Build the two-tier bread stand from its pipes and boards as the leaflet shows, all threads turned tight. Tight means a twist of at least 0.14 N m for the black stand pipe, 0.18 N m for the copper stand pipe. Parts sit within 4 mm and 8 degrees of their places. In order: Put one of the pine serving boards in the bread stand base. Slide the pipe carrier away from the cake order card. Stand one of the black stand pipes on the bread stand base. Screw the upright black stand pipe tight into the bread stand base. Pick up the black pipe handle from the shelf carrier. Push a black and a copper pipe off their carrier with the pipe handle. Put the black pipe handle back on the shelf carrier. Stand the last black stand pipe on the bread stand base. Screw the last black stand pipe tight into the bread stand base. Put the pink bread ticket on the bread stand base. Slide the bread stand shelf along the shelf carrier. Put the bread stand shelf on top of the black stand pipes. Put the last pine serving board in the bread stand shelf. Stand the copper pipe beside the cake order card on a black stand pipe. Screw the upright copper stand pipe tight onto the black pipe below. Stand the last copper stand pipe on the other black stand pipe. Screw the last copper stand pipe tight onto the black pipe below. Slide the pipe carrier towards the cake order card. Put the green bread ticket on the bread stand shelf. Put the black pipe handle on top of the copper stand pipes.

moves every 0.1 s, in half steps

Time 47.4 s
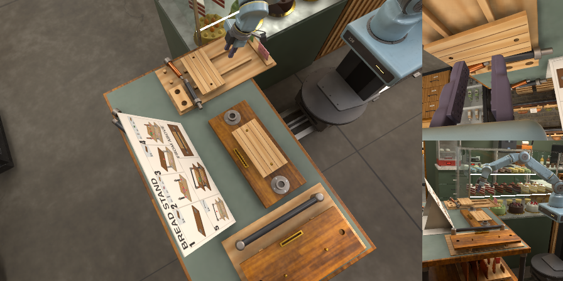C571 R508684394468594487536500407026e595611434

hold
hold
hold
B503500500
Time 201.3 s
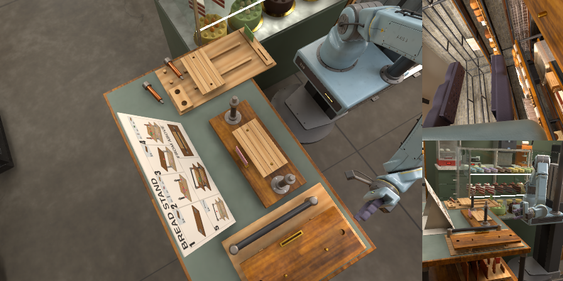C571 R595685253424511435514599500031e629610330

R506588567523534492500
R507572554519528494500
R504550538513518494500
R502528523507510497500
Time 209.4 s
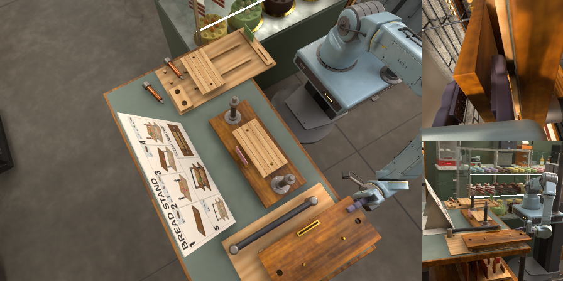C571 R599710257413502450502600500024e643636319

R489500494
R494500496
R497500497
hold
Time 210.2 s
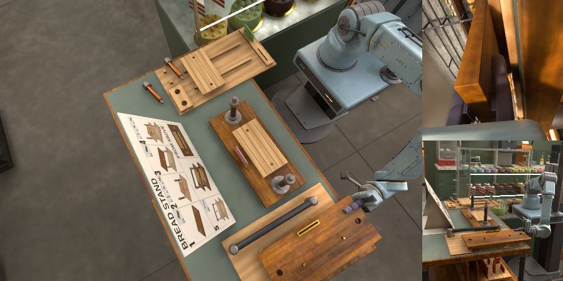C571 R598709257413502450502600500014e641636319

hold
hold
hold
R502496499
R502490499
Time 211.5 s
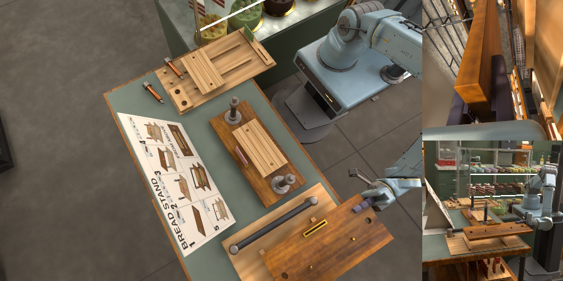C571 R599696257413503450503600501014e641625324

R500476500
R500484500
R500490500495500504500
hold
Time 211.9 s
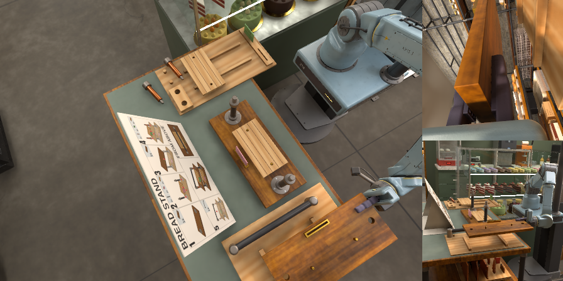C571 R599693257413502450502600501014e640622325

hold
R493488503495496504500
R483474510495490504500
R468450521495484504500e463444525
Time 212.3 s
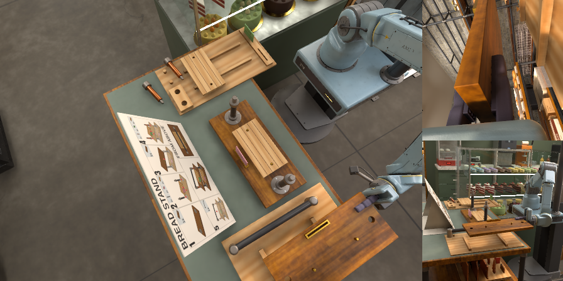C571 R597690258416502446502600500014e639619326

R459434530495480504500e449424538
R448424535495476504500e448416550
R446422535495472504500e447418557
R443426539495472504500e446426560
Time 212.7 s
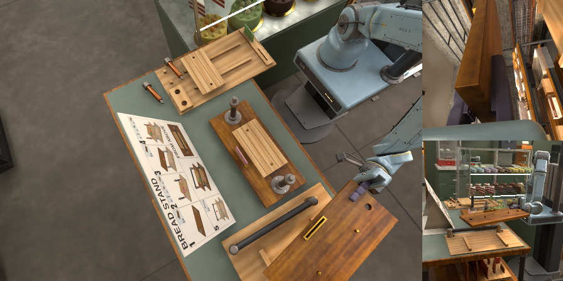C571 R587676265428502430502600501014e626602337

R439430541495472502500e441430564
R437440541495472502500e438440563
R434448543495472502500e440454558
R430458549495472502500
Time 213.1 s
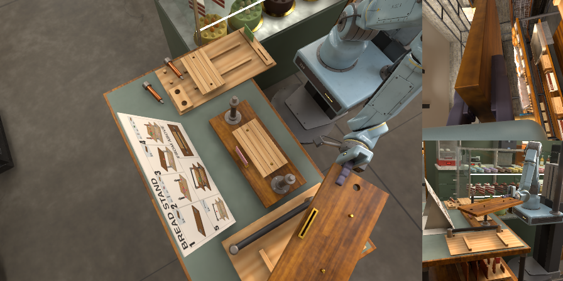C571 R573663274446502416502600502014e612589351

R427464553493470503500
R423470552493470503500
R421474553495472502500
R420476556496472502500
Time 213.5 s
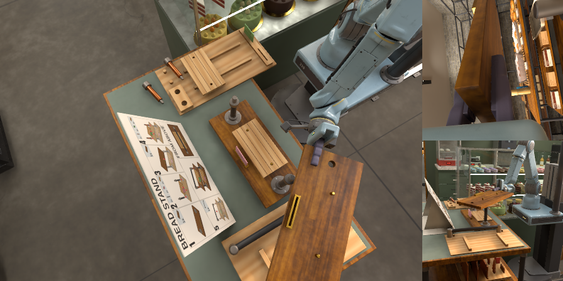C571 R556657285467502406500600501014e598584362

R424474554494470501500
R423476557494470501500
R423476557494472501500
R421476558496472500500
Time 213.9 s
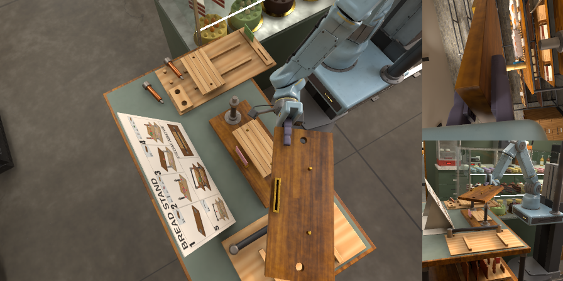C571 R540652297490501400499600501014e584584370

R421478558496470500500
R424484556496472500500
R424494556495472498500
R428506554495472498500
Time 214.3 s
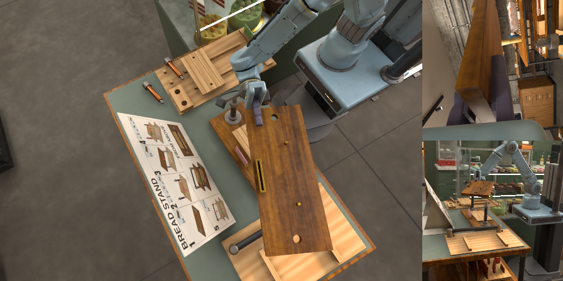C571 R522649310514501401499600501014e569589376

R430520554495472498500
R433536552495472498500
R435548551495472498500
R439552545497474497500
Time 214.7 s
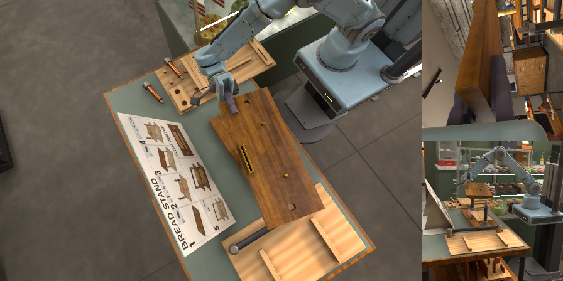C571 R507657321537501407498600500014e549603382

R445550543497476497500
R458538532497484497500
R474522520497492497500
R492506506
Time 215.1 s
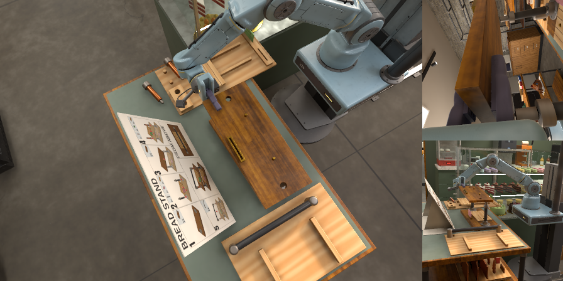C571 R498665328550502413498600501014e537617387

R498500501
R500498500495500494500
hold
R500496500497500493500
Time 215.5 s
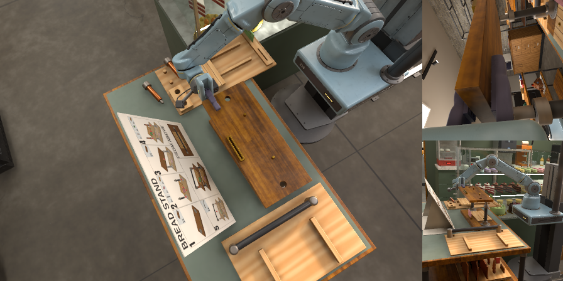C571 R497666328550501414499600500014e536618388

hold
hold
R502498499496498495500
R505498502
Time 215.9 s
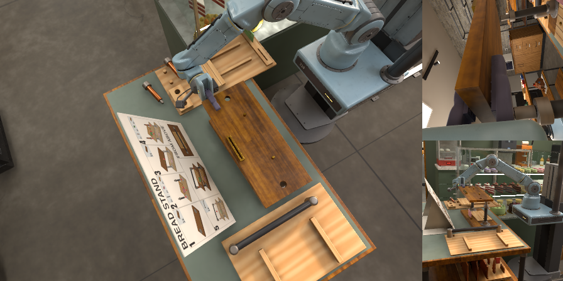C571 R498666328551501414500600501014e536618388

R509500505
R510500507496498495500
R511498504
R509500505
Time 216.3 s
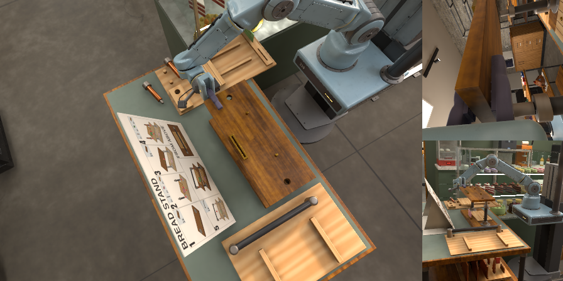C571 R499666329552500414501600500014e536617388

R511498506496500495500
R511498506496498495500
R510498507496498495500
R509500505496498495500
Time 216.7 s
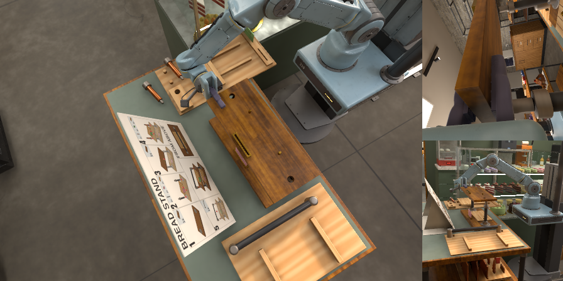C571 R502667331553500415501600500014e537616389

R511500504496498495500
R511500506496498495500
R511500506496498495500
R506502504
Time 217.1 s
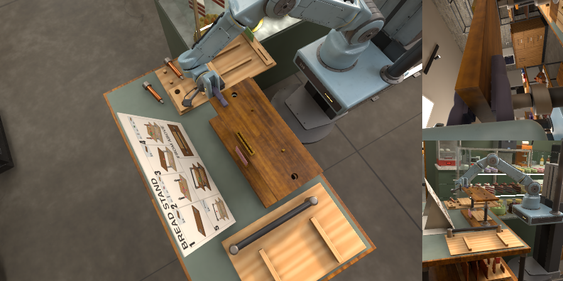C571 R504667332554499416502600500014e537615389

R503506501
R500508500
R500508500e501506488
R500506500e500506489
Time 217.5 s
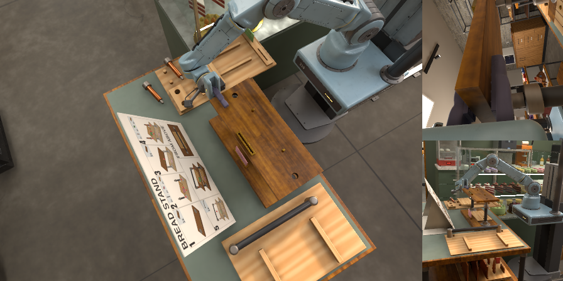C571 R504669332554499416502600500014e537617388

R502508499e500504500
R500508500e497506503
R502508499e495508504
R500508500e495508504
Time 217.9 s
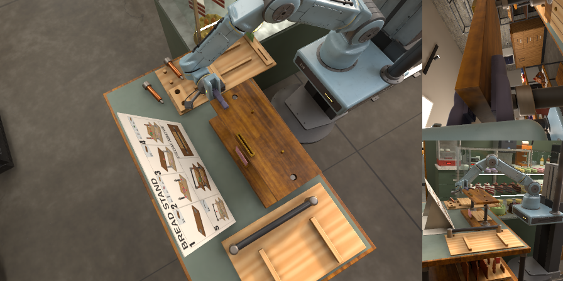C571 R504671332554499416502600500014e536618387

R501508502e495508504
R500506500e495508504
R502506499e497506503
R502508499e495508504
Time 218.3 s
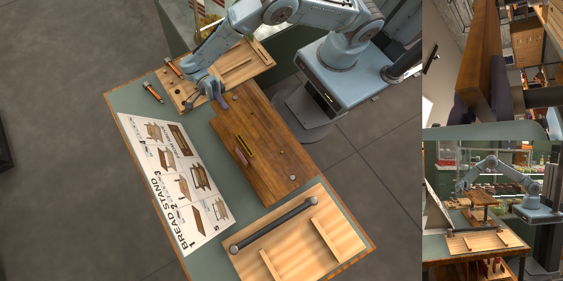C571 R504673332554499416502600500014e536619386

R502508499e495508504
R500508500e495508504
R500506500e497506503
Re497504508
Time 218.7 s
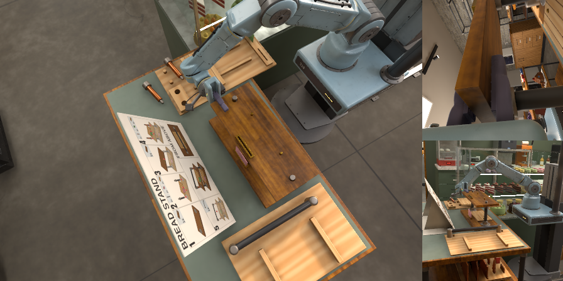C571 R504675332554499416502600500014e535620386

R500498500
hold
hold
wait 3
R500500500500500500513
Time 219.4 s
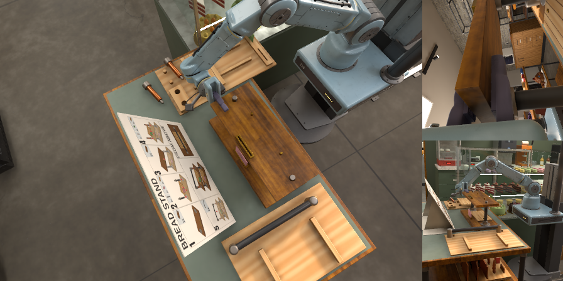C571 R504675332554499416502600500014e535620386

hold
hold
hold
hold
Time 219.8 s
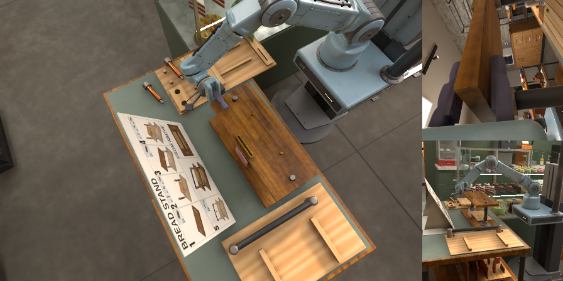C571 R504675332554499416502600500027e535620386

R500504500
R499506503
R491506515
R484504527
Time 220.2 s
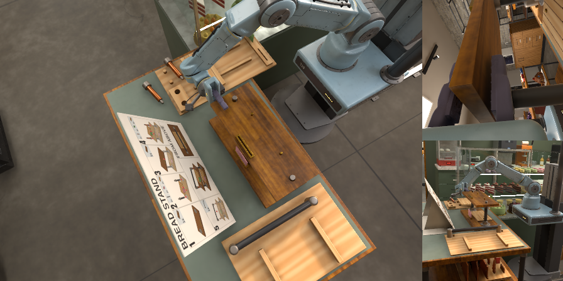C571 R503676333554499416502600500027e534621387

R477502537
R474500540
R475498542
R474500540
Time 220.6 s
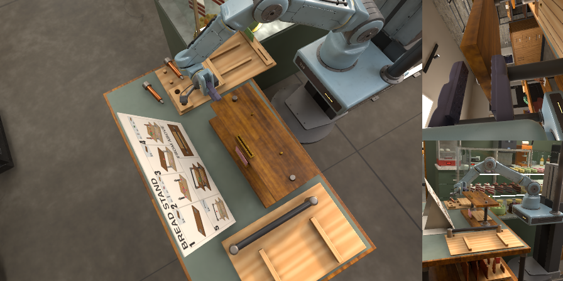C571 R498676341554499416502600500027e531624394

R476500539
R478500534
R487500524
R491500515
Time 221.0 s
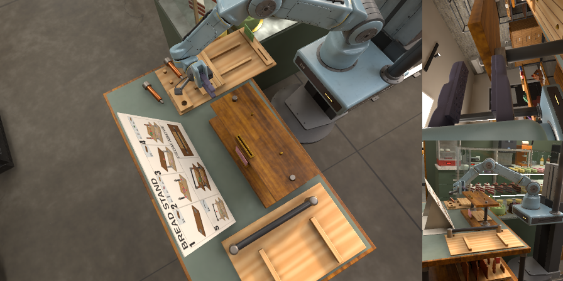C571 R493676349554499416502600500027e529626400

R494500507
hold
hold
hold
B498500500
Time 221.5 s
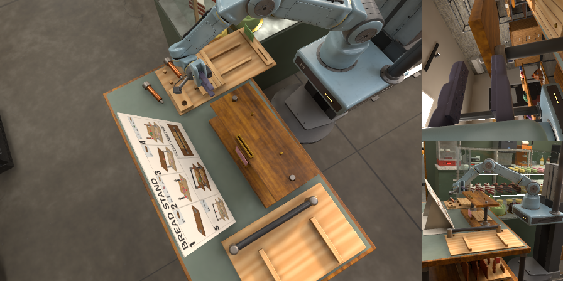C571 R492676349554499416502600500027e528627401

B490500500
B477500500
B463500500
B452501500
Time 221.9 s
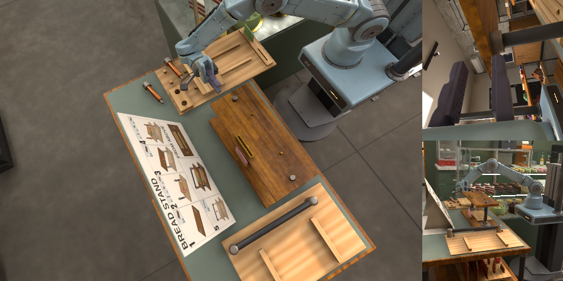C571 R500676354554499416502600500027e536627405

B446501500
B446500499
B452500499
B463500500
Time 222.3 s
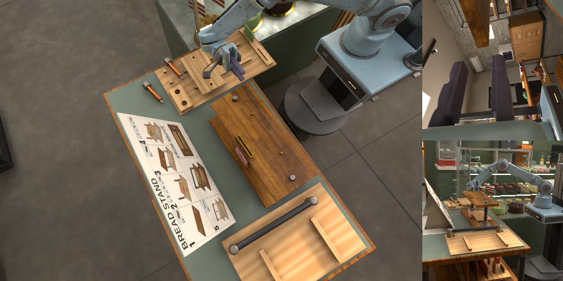C571 R518676364554499416502600500027e556627416

B477500500
hold
hold
hold
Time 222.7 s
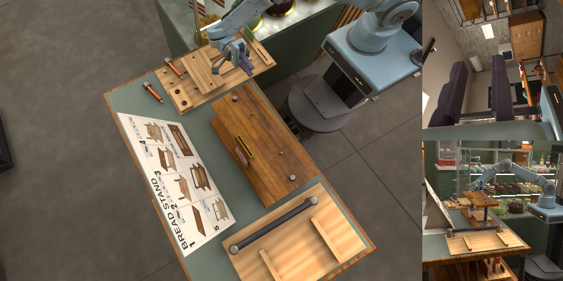C571 R525676368553499415502600500027e562627419

hold
hold
hold
R495496498496506500500
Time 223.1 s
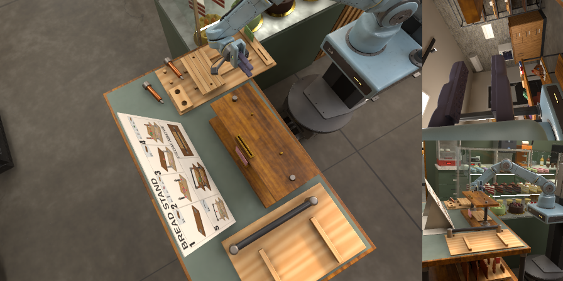C571 R525676368554499416502600500027e561627419

R486492493491516500500
R474486490483528501500
R463480486476538500500
R457476487474546501500
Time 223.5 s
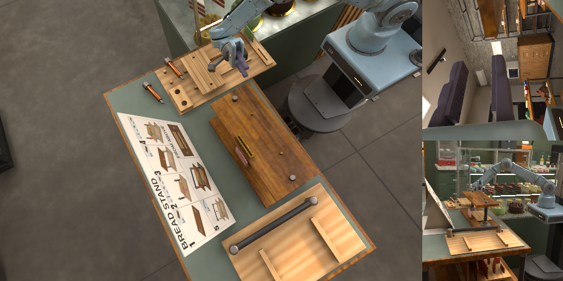C571 R520673366536488408501599487027e562626420

R457478487476550500500
R456484491480550500500
R453490499484552498500
R453496508488554497500
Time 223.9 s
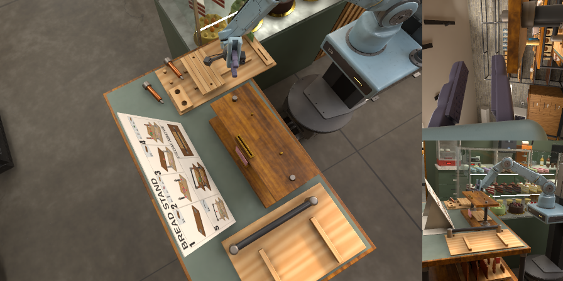C571 R510670364499473404494596473027e563622420

R456504513493554494500e510484484
R458512519499554492500e512484477
R462520522504552489500
R468530527509552485500
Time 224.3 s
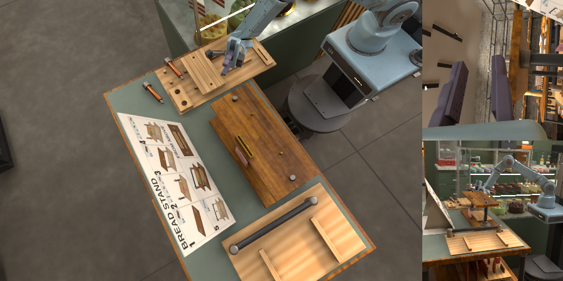C571 R501672368460473412489596475027e566619416

R477540532514550483500
R487550534519546478500
R499558536522542475500
R514566535525538473500
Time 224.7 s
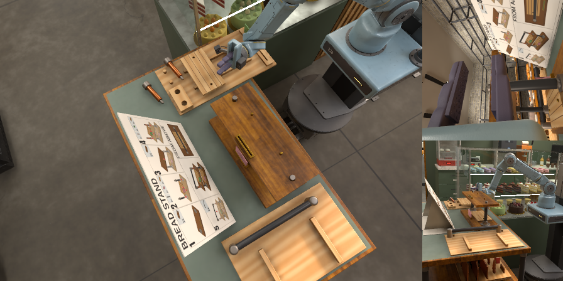C571 R497683375430492429498600491027e570614409

R525570535530532469500
R535570533529526467500
R543570531528522465500
R535554524523516474500
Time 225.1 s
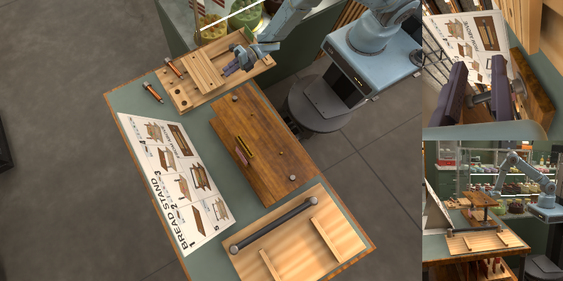C571 R505699383419524447522597511027e575611400

R522534514514510483500
R510516507507506490500
hold
hold
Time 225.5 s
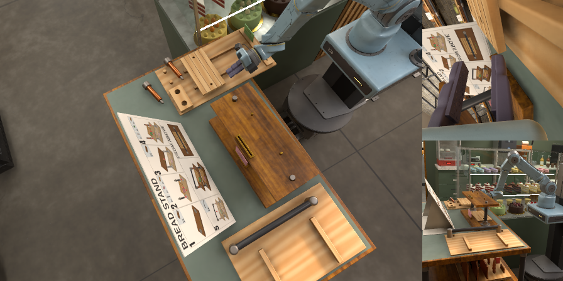C571 R508703385419535453531594516027e577610397

hold
hold
hold
R499500498
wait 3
R497510499
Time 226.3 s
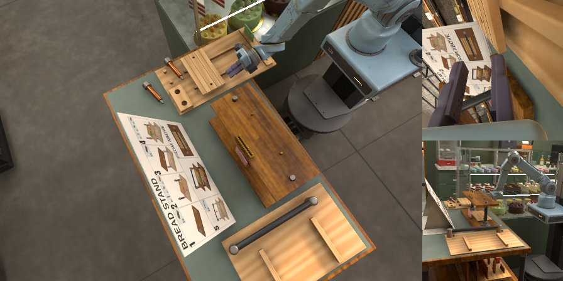C571 R508703385419535453531594516027e577610397

R494520496
R490528493
R487528491
R484520490
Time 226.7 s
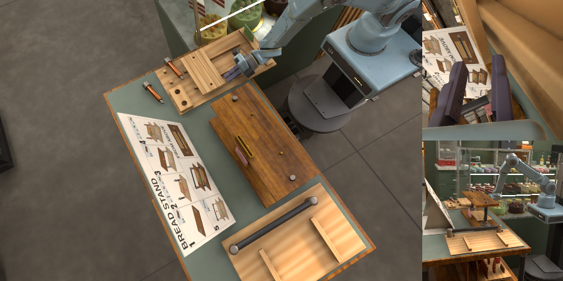C571 R505709383419535453531594516027e575615396

R482512489
R482504489
R482502489
R486502493
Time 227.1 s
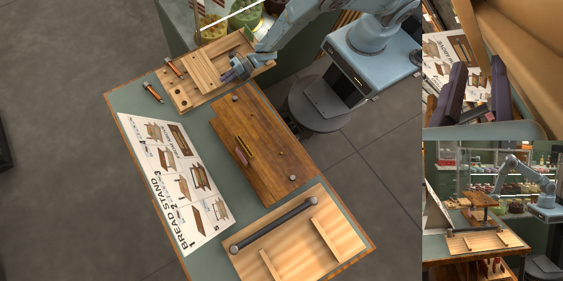C571 R501710381419535453531594516027e573617394

R491502495
hold
R499498498499500503500
R500492500496500506500
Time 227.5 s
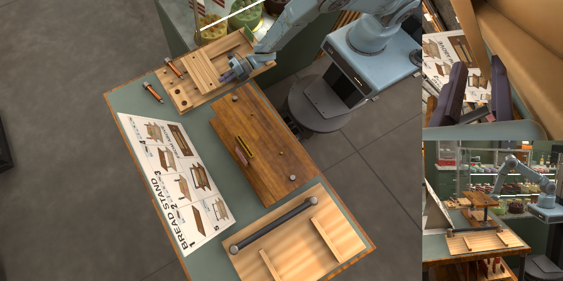C571 R500710380418533453529594516027e573618394

R498484501494500511500
R497478499493500514500
R497478499493500514500
R497482499493500510500
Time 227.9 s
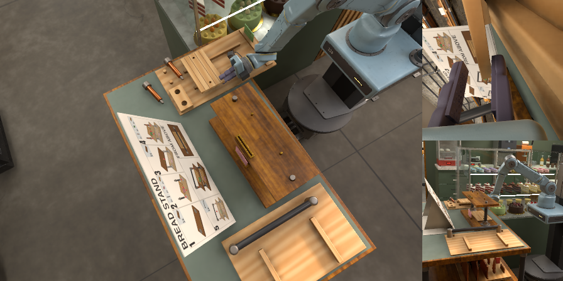C571 R500705380415523452520597511027e572618396

R500488500496500506500
hold
hold
R498500501498500501500
